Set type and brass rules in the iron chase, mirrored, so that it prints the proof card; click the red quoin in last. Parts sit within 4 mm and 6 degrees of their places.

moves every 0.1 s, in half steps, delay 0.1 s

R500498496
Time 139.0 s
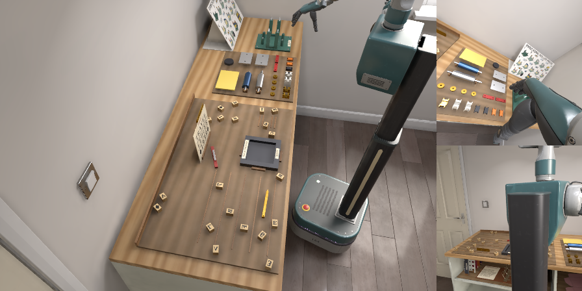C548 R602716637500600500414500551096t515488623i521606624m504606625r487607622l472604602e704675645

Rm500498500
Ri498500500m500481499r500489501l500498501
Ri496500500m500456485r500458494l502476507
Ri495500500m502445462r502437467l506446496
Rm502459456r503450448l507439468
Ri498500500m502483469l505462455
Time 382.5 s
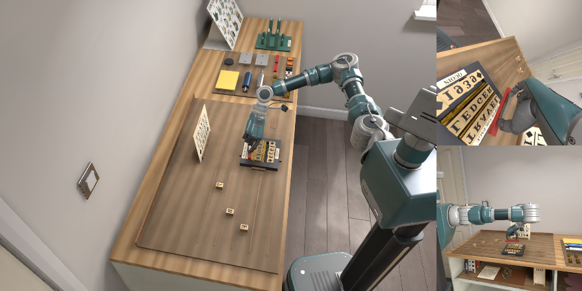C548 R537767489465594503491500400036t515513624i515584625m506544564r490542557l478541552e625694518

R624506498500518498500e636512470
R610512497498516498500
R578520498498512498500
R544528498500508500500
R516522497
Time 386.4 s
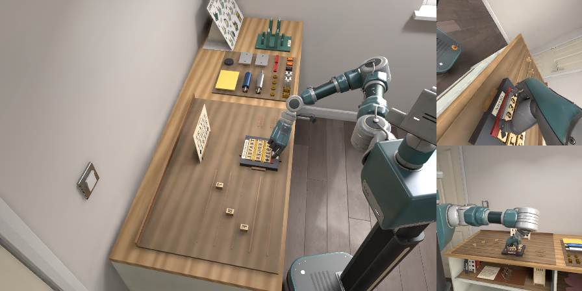C548 R554779490465593509480502402037t513512624i515584626m506544564r490542557l478541552e645696513

hold
R498504498498502500500
R500502498
hold
R500504498
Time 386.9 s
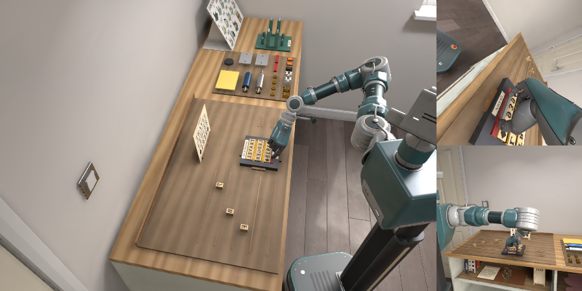C548 R554779490465593509479502402036t514513625i515584626m506544564r490542557l478541552e645696513

R500508498
R500510498
R500510498t504507500
R498510498498500498500
hold
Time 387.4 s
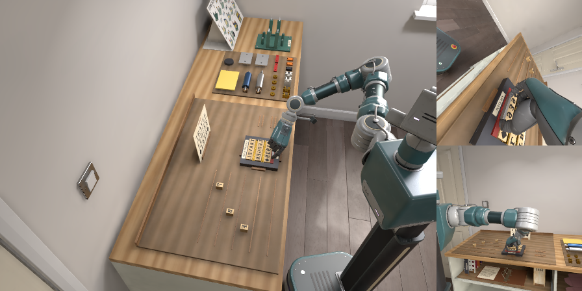C548 R554779490465593509479502402037t512513624i515584626m506544564r490542557l478541552e645696513

hold
hold
R500504498t506507500
R498500498t504505500i500495500
R498498498496500500500t500502500i500498500
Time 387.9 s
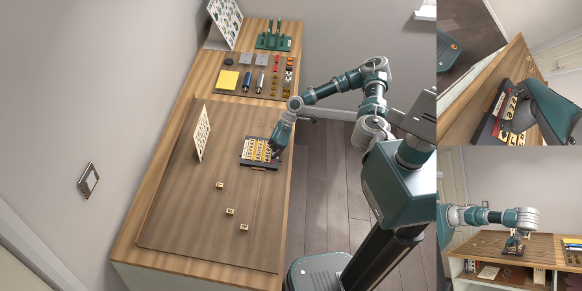C548 R554779490466593509479502402037t515513625i515584626m506544564r490542557l478541552e645696513

Rt497499500i500501500
Rt497499500i500501500
Rt498499500i500501500
Rt499499500
Ri500499500
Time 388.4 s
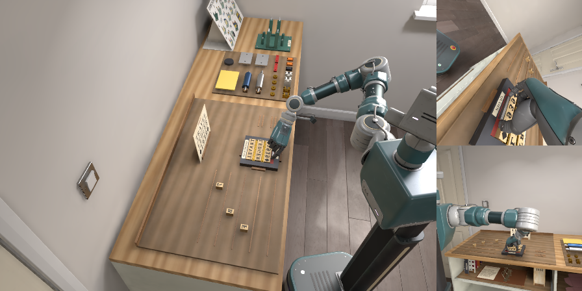C548 R554779490466594508478500402039t513511625i515585626m506544564r490542557l478541552e645697513

hold
hold
hold
R502498498500502500500
R502500498500504500500
R502504498
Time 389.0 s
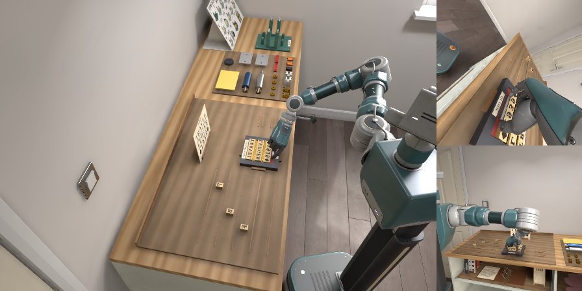C548 R554779490466594508477500403039t512511625i515584626m506544564r490542557l478541552e646696513

R502510498t502501500i500498500m500499510r500498509l501498507
Rt502503500i500501500
Rt502503500
Rt501503500l500500502
Rt501501500i501496500
Rt501505500i501492500m500500497r500500497l500501498
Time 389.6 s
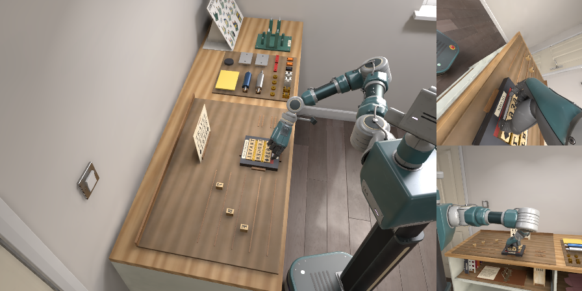C548 R554780490466594509477500403037t514513625i515585626m506543573r490540566l478539559e646697513

Rl501500497
Rt501506499m500500497l501500497
R500500498i501493500m500500497r500500497l501501498
Rm500500497l501501498
Ri500493500m500500497r500500497l500500498
Rm500500497r500500497l500500498
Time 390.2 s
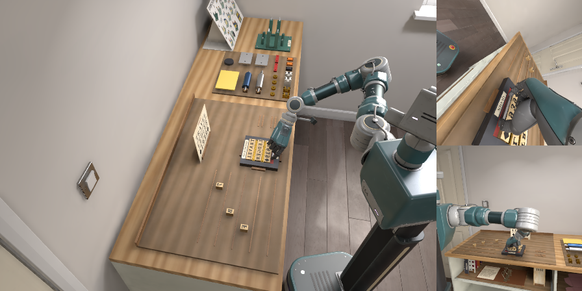C548 R554780490466594508477500403036t515513624i515584626m506544568r490540561l479540555e646697513

hold
hold
R498500498m500501498r500501499l500501499
R496500498500496500500
R498504500
R498508498t500506500r500501499
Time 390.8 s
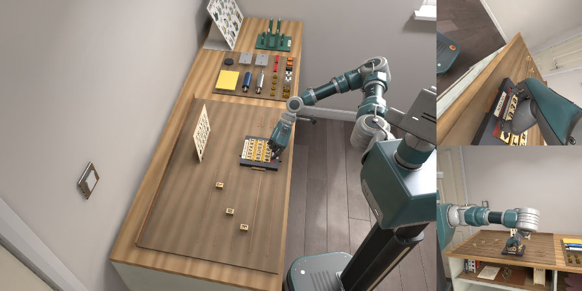C548 R554780490465594508478500402036t515513624i515584626m506545564r490541558l478541553e645697513

R500512498
R500516498
R498520500
R498524500
R496524502
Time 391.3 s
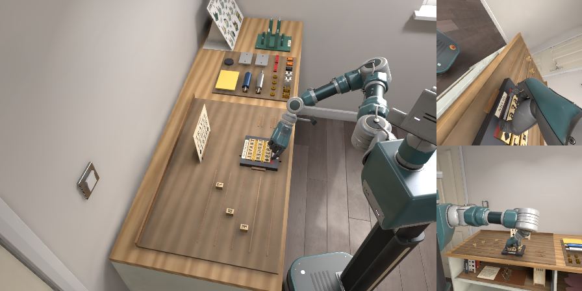C548 R554781490465593508478500402037t513512624i513583625m506545564r490541558l478541553e645697513

R496526502
hold
hold
R496516502
R496506502
R496498500500498498500
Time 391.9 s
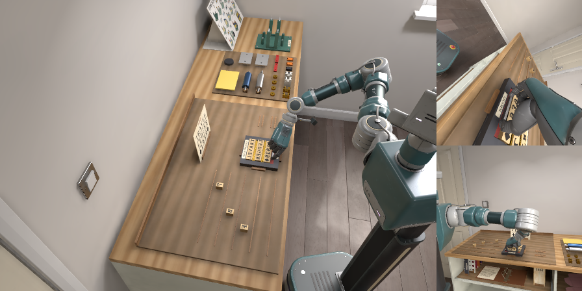C548 R554781490465593508478500402036t514513624i514584625m506545564r490541558l478541553e645697513

R496494500
R498494498
hold
hold
hold
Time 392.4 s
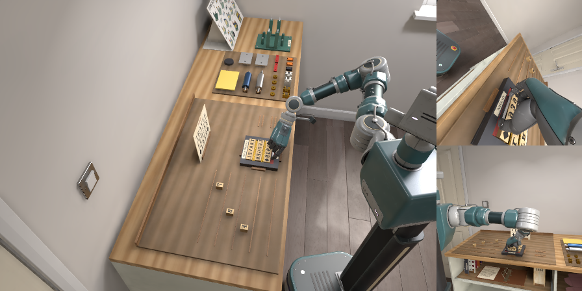C548 R554780490466594508479500402036t515513625i515584626m506545564r490541558l478541553e645697513

Rt499503500i500496500
Rt500501500i500501500
Rt500499500
Rt500499500i500501500
Rt500499500
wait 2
R500490498
R500478498
R502456494500500498500t500498500m500500502r500500501l500500501
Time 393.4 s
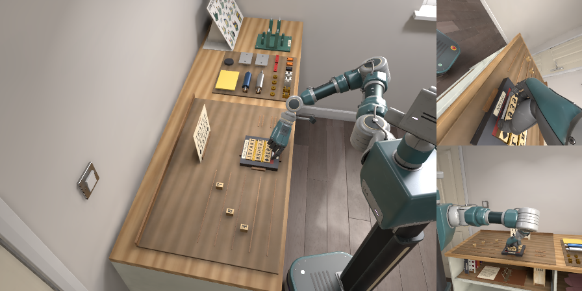C548 R554778491466594508479500402039t516512625i515586626m506545564r490541558l478541553e646696513

R505436486500500496500t500497500i500499500m500499505r500500502
R514420463499500488500m500499507r500497503l501497503
R525418441497500480500m500500506r500499505l501498504
R534428420495500472500m500500505e500476498
R538444412494500468500r500501503
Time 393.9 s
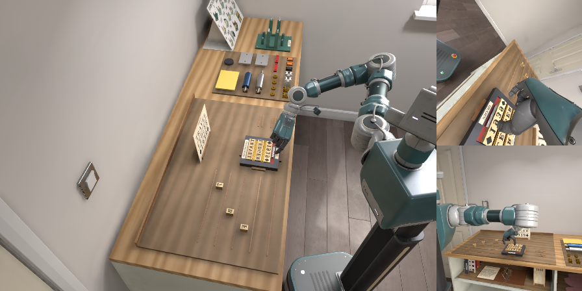C548 R558761482475597507479501402040t516509625i515585626m506544572r490540562l479539556e649690511

R538458412494500468500r500500502l500500502
R534468422493500472500t499499500r500500502
R525472441495500480500r500500502l500500502
R516476461497502486500
R507484480
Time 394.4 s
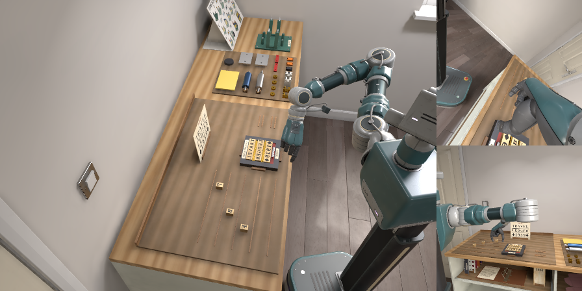C548 R567751463498600502479502402041t515508625i515585626m506544574r490540566l479539559e645686513

hold
hold
R500500498
hold
hold
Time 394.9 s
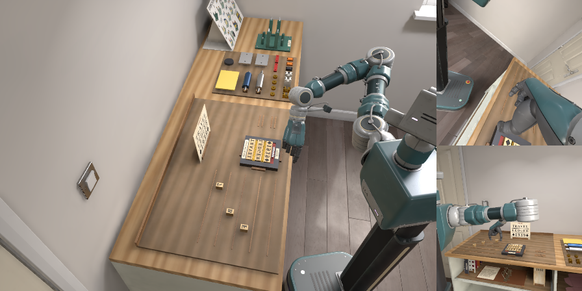C548 R568750462500600502478502402041t515508625i515585626m506544574r490540566l478539560e644686513

hold
hold
hold
hold
hold
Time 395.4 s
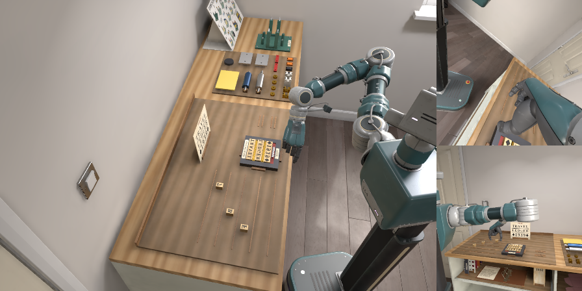C548 R568750462500600502478502402041t515508625i515585626m506544574r490540566l478539560e644686513

done
